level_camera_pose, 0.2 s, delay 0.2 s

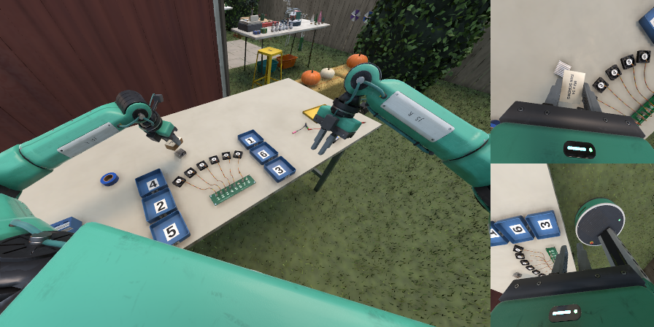R 237 368 383, -24 96 -17, 55 0 -83, 19. L -293 443 504, 12 93 35, 94 0 -33, 39. Camera 567, 0 76 65, 100 0 0
R559592346476596483555500417019 L427611376512593535594500467039

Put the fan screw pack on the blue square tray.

L457620385518593532587500450029
